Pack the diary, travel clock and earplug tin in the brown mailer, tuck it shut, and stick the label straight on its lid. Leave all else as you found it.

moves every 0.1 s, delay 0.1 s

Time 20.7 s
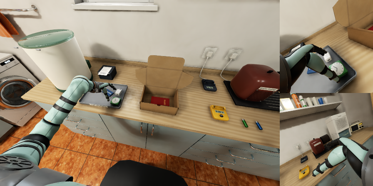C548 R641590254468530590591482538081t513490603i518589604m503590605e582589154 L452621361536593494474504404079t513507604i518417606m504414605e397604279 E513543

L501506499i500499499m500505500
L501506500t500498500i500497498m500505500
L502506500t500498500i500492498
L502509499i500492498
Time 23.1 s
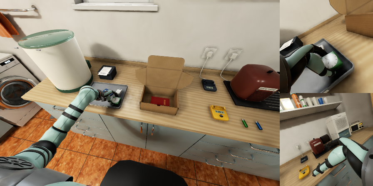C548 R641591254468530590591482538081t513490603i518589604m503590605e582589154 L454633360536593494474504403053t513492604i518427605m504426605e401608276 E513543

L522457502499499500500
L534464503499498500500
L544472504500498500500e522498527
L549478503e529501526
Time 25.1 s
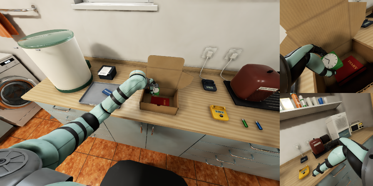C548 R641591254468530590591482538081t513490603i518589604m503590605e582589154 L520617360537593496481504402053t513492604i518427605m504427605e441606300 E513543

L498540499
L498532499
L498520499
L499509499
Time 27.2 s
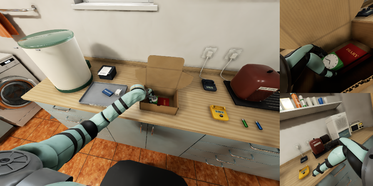C548 R641591254468530590591482538081t513490603i518589604m503590605e582589154 L519634361537593496481504402062t514497604i517422605m503422605e439610296 E513543

L499482500t499504500
L499468499
L496456499
L490451500500501500500t500499500
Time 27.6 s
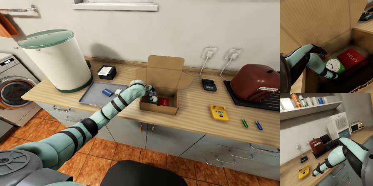C548 R641591254468530590591482538081t513490603i518589604m503590605e582589154 L519624360537593497481504402068t513501604i517421605m503421605e440609297 E513543

L475459501500503500500
L459472502500504500500
L448485503499505500500
L444494504499506500500
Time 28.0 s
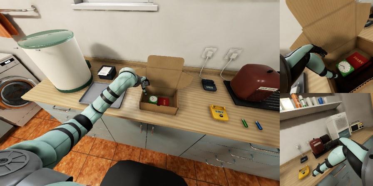C548 R641591254468530590591482538081t513490603i518589604m503590605e582589154 L503609361537593495476504403067t513500604i517421605m503421605e429604301 E513543

L444499505500507500500
L445501507500507500500
L445504511499507500500
L446506514499507500500
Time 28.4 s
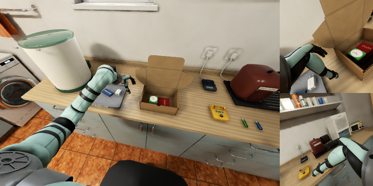C548 R641591254468530590591482538081t513490603i518589604m503590605e582589154 L482610364537593491467504406067t513500604i517421605m503421605e416602297 E513543

L448508516500507500500
L449509517500507500500e485494495
L449510518500507500500e490494499
L450510519500507501500e493491503
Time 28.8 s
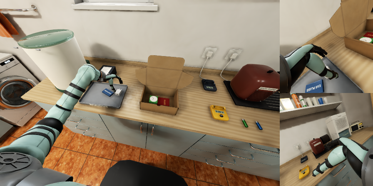C548 R641590254468530590591482538081t513490603i518589604m503590605e582589154 L457614372536592486455504411067t513500604i517421605m503421605e405598294 E513543

L451510519500507501500
L454509517500506500500
L465507512501504500500
L477504507501503501500
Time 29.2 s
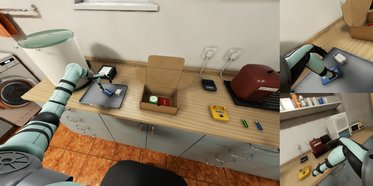C548 R641590254468530590591482538081t513490603i518589604m503590605e583589154 L438619379535592483447504415067t513500604i517421605m503421605e403593297 E513543

L489501503
hold
hold
hold
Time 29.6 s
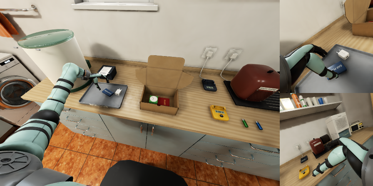C548 R641590254468530590591482538081t513490603i518589604m503590605e582589154 L435619381534592483446504416067t513500604i517421605m503421605e403592298 E513543

hold
hold
L500499500
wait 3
L503512499t500498500i500502500
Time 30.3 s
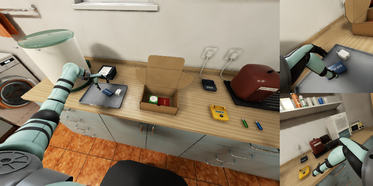C548 R641590254468530590591482538081t513490603i518589604m503590605e582589154 L435620381534593483446504416067t513500604i517421605m503421605e404592298 E513543

L506525498t500493501i500505501m500502500
L506531498500499500500t500498500i500503500
L505532499t500496500i500503500
L503525499t500489500i500507500m500504500
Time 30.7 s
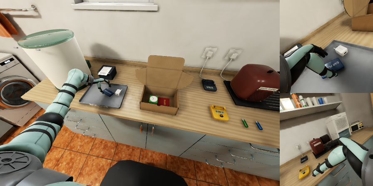C548 R641590254468530590591482538081t513490603i518589604m503590605e582589154 L437633380534592483447504415060t513496605i517425605m503422605e407597297 E513543

L501516499500500500500t499501500i500499500m500502500
L499507499m500501500
hold
L500499499
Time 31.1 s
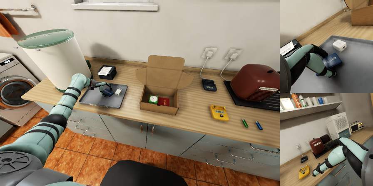C548 R641590254468530590591482538081t513490603i518589604m503590605e582589154 L438637380534592483447504415058t513495605i517425606m503424605e409598297 E513543

hold
Lt500499500i500502500m500503500
Lt500493500i500508500m500508500
Lt500490500i500511500m500512500
Lt500490500i500511500m500512500
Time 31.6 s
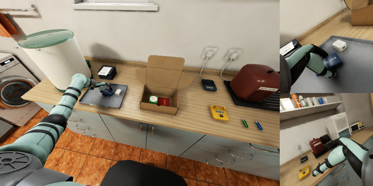C548 R641590254468530590591482538081t513490603i518589604m503590605e582589154 L438637380534592483447504415048t512492605i517431605m504430605e409598297 E513543

Lt500491500i500511500m500511500
Lt500501500i501500500m499500500
Lt501493499i500503499m500501499
Lt501485498i500507499m500502499
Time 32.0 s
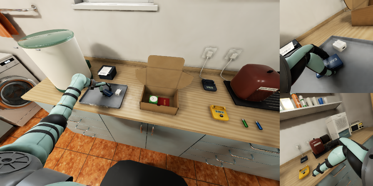C548 R641590254468530590591482538081t513490603i518589604m503590605e582589154 L438637380534592483447504415042t513490605i518435606m503435605e409598297 E513543

R499498502 L500497500t501480496i499511498m500505499
R494499512499497500500 L500485500
R487499524499495500500 L501472499t501483497i500512498m500508499
R482499534498493501500 L510463495500498500500t501486498i500511498m500507499
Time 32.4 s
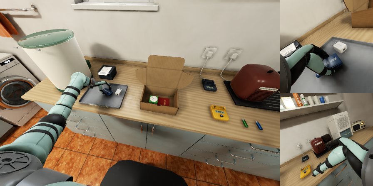C548 R639591257466531589590482541081t513490603i518589604m503590605e584588154 L438633380534592483447504415040t513487604i517435605m503434605e408598297 E513543

R479499541498491501500 L520460491500496500500t501484497i500513497m500508498
R477500544498490500500 L532469487500495500500t501481496i500514497e496504493
R477499545497490500500 L542479483500494499500t501480496e502509493
R477499546497490501500 L545484482500493499500e504510494
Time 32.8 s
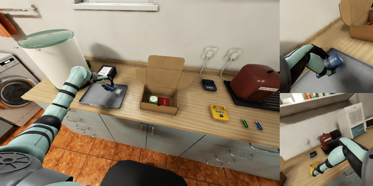C548 R628591278452534581582485555081t513490603i518589604m503590605e604579162 L451619375535593486454504411040t513488604i518436605m503436605e405598294 E513543

R476499546498491501500 L546485482500493499500e507508497
R476499545498491500500 L546486481499493499500e510507500
R475499545497490500500 L545486482500493499500e514506503
R476499546497490501500 L546488484500493499500e518507506
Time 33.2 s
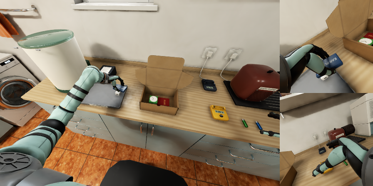C548 R618592296442535573575487565081t513490603i518589604m503590605e621562176 L469614368536593489463504407040t512488604i518436605m503436605e407601293 E513543

R476499545497490501500 L547490485500494499500e523506509
R478498544497491500500 L548493486500495499500e527506510
R479498544497491500500 L549494488500496499500e532505511
R478498545497491500500 L549497490500497500500e535504510
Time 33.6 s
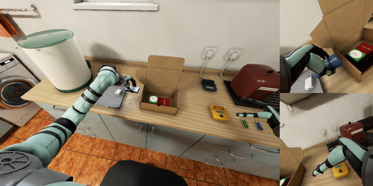C548 R607592318430537561563492577081t513490603i518589604m503590605e633554206 L493610362538592493472504404040t512488604i518436605m503436605e420604297 E513543

R476498545497491500500 L549500491500497500500e537503509
R476498545497490500500 L549501492e539502508
R475498546497490500500 L549501493500498499500
R474498546498490499500 L548500493500497499500
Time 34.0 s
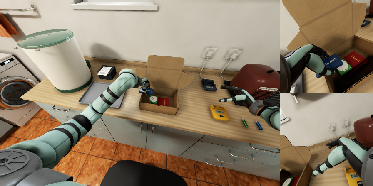C548 R597592336422539550552495585081t513490603i518589604m503590605e634558222 L513611359538592494475504403040t512488604i518436605m503436605e433605300 E513543

R475497546498491499500 L548500492500497500500
R476498544497491500500 L547500492501498500500e534489508
R477498541497492500500e481516547 L543500493501498500500e524480514
R481498531499494500500e483510537 L532500495e515480515
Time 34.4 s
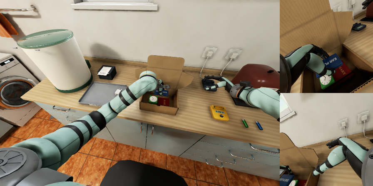C548 R586593357415540535538499592081t513490603i518589604m503590605e627568248 L536612355537593496480504402040t512488604i518436605m503436605e452600304 E513543

R486498520499496500500e487506525 L519500497500499499500e511488508
R492498509 L508499498e507495503
Lt501482497i499511498m501506499
Lt501485498i499509499m501505499
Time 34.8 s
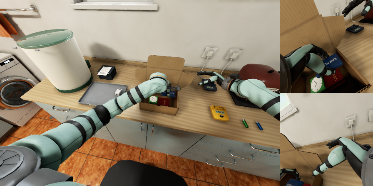C548 R583593362414540531535500594081t513490603i518589604m503590605e624569254 L542613354538592496480504402040t512488604i518436605m503436605e455597306 E513543

hold
hold
hold
R498497499 L498498500
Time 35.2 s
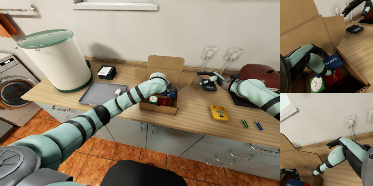C548 R583593363414540532535500594081t513490603i518589604m503590605e624569254 L542613355538592496480504402040t512488604i517436605m504435605e455597306 E513543

R497496499 L497498500
hold
hold
R499498499
hold
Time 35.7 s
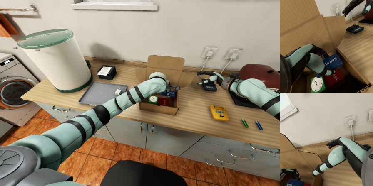C548 R583592363414540532535500594081t513490603i518589604m503590605e624569254 L542613355538592496480504402040t512488604i517436605m504435605e454597306 E513543

Rt500505501i500495501m500494500 L499507498
Rt500511501i500489501m500489500 L499522497
Rt500511501i500488501m500488500 L498534498
Rt500509500i500492500m500493500 L498540499
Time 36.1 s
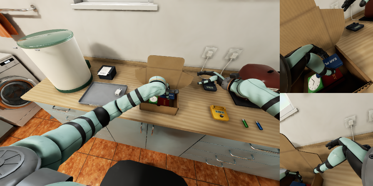C548 R583592363414540532535500594072t513497605i518581606m503582605e624569254 L542620354538592496480504402040t512488604i517436605m504435605e454599305 E513543

Rt500506500i500498500m500499500 L498537499i500510498m500506499
Rt500501500m500498500 L499526498t502482497i500511498m500507499
Rt500502500i500499500m500499500 L499514499t502484498i500510498m500506499
Rt500509500i500494500m500496500 Lt501485498
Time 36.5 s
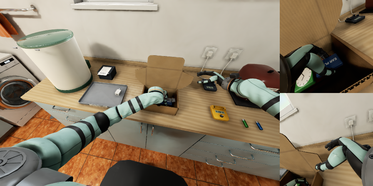C548 R583592363414540532535500594061t513503605i518576606m504577605e624569254 L542634354538592496480504402040t513489605i518436605m504436605e453603301 E513543

Rt500502500i500499500m500498500
Rt500503500i500499500m500498500 Li499509499
Rt500497500m500498500
hold
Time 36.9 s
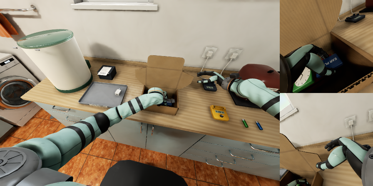C548 R583592363414540532535500594054t513507605i518574606m504574605e624569254 L542635355538592496480504402040t513489605i517436606m504436605e453603301 E513543

hold
R498498498 L499498498
hold
hold
hold
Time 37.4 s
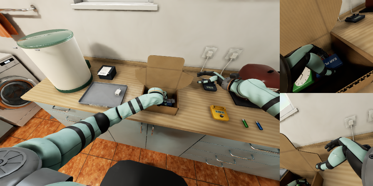C548 R582592362414540532535500594055t513506605i518574606m504573605e624569254 L542635354538592496480504402040t513489605i517436606m504436605e453604301 E513543

Lt500492499i500505499m500503499
L499499499t499500500i500501500m500501500
Lt500501500i500499500m500499500
L499498499t500501500i500498500m500498500
L499497499t500501500i500497500m500497500
Lt500502500i500497500m500497500
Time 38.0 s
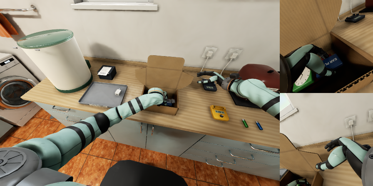C548 R582592362414540532535500594055t513506605i518574606m504573605e624569254 L542635354538592496480504402044t513491605i517435606m504434605e453604301 E513543

L499496500t500506500i500492500m500493500
L499494499t500504500
L499484499t500502500i500496500e500494506
L499471499e501491508
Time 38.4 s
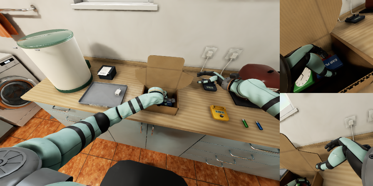C548 R582592362414540532535500594055t513506605i518574606m504573605e624569254 L542633354538592496480504402054t513495605i517428606m504428605e453603301 E513543

L498459500e502489510
L495453500500499499500e501488511
L484454503500499496500
L472461506499499493500
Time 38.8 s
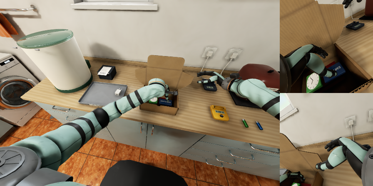C548 R582592362414540532535500594055t513506605i518574606m504573605e624569254 L541617354539592496481504402056t513495605i517427606m504427605e453599305 E513543

L460473509498499490500
L451484511497498487500
L448489511497498486500
L449491511497498486500
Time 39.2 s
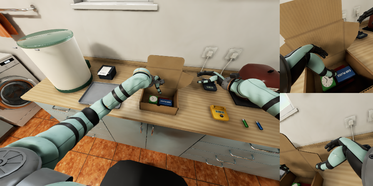C548 R582592362414540532535500594055t513506605i518574606m504573605e624568254 L523604359554584495484504401056t513495605i517427606m504427605e434601304 E513543

L450491512497498486500
L450491512497498486500
L450491511498498486500
L450491512498498486500
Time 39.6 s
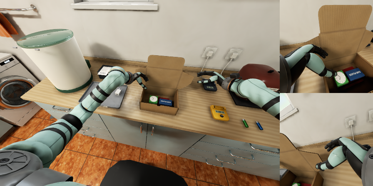C548 R583592362414540532535500594055t513506605i518574606m504573605e624569254 L502600364571570494488503401056t513495605i517427606m504427605e417603297 E513543

L451490515497498485500
L456490519497498485500
L472489527498498486500
L489488534498498487500
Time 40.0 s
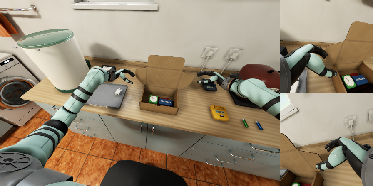C548 R583592362414541532535500594055t513506605i518574606m504573605e624569254 L485597371583555493491501400056t513495605i517427606m504427605e409602293 E513543

L501490529498499490500
L506493520499499494500
L505496509
hold
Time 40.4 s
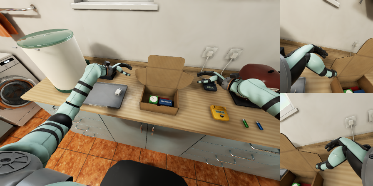C548 R583592362414541532535500594055t513506605i518574606m504573605e624568254 L483592383591541493492500400056t513495605i517427606m504427605e414599298 E513543

hold
hold
hold
hold
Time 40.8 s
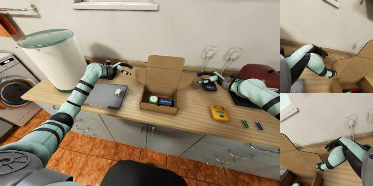C548 R583592362414541532535500594055t513506605i518574606m504573605e624569254 L483592384591541494493500400056t513495605i517427606m504427605e414599299 E513543

L501499499
L501499499
hold
hold
R498499500t500502500i500498500m500497500 L501499499t500497500i500501500m500503500
